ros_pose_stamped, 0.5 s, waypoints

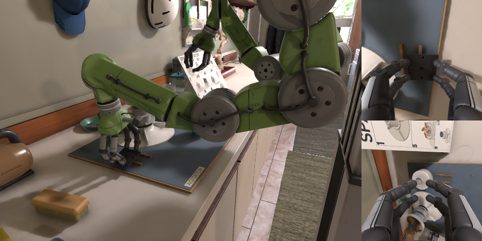R 489 -291 1148, 47 0 -88, -88 0 -47, 17, tips 18 -17 146, 18 16 147, -18 16 146, -18 -16 146. L 496 191 962, 0 -20 -98, -2 98 -20, 48, tips 19 31 146, 18 -33 146, -18 -33 146, -18 34 147. Base. Camera 50 659 1299, 44 -82 -36, -89 -46 -3
right_pose: {position: {x: 0.4895, y: -0.2913, z: 1.1479}, orientation: {x: -0.687, y: 0.686, z: -0.171, w: 0.169}}
right_gripper: {position: 0.0171}
right_thumb: {thumb_x: 0.0183, thumb_y: -0.0166, thumb_z: 0.1464}
right_index: {index_x: 0.0184, index_y: 0.0165, index_z: 0.1468}
right_middle: {middle_x: -0.0184, middle_y: 0.0163, middle_z: 0.1463}
right_ring: {ring_x: -0.0184, ring_y: -0.0161, ring_z: 0.1463}
left_pose: {position: {x: 0.4959, y: 0.1908, z: 0.9618}, orientation: {x: 0.011, y: -0.995, z: 0.099, w: 0.003}}
left_gripper: {position: 0.0480}
left_thumb: {thumb_x: 0.0187, thumb_y: 0.0315, thumb_z: 0.1461}
left_index: {index_x: 0.0184, index_y: -0.0326, index_z: 0.1462}
left_middle: {middle_x: -0.0184, middle_y: -0.0328, middle_z: 0.1464}
left_ring: {ring_x: -0.0184, ring_y: 0.0340, ring_z: 0.1465}
base: {forward: 0.0000, left: 0.0000, turn_left: 0.000}

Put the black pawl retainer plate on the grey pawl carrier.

right_pose: {position: {x: 0.4891, y: -0.2911, z: 1.1481}, orientation: {x: -0.687, y: 0.686, z: -0.171, w: 0.169}}
right_gripper: {position: 0.0174}
right_thumb: {thumb_x: 0.0182, thumb_y: -0.0167, thumb_z: 0.1464}
right_index: {index_x: 0.0184, index_y: 0.0173, index_z: 0.1468}
right_middle: {middle_x: -0.0184, middle_y: 0.0166, middle_z: 0.1463}
right_ring: {ring_x: -0.0184, ring_y: -0.0159, ring_z: 0.1464}
left_pose: {position: {x: 0.5125, y: 0.1510, z: 1.0245}, orientation: {x: 0.010, y: -0.996, z: 0.084, w: -0.015}}
left_gripper: {position: 0.0333}
left_thumb: {thumb_x: 0.0187, thumb_y: 0.0125, thumb_z: 0.1401}
left_index: {index_x: 0.0184, index_y: -0.0035, index_z: 0.1363}
left_middle: {middle_x: -0.0184, middle_y: -0.0028, middle_z: 0.1364}
left_ring: {ring_x: -0.0184, ring_y: 0.0030, ring_z: 0.1365}
base: {forward: 0.0001, left: 0.0000, turn_left: 0.000}
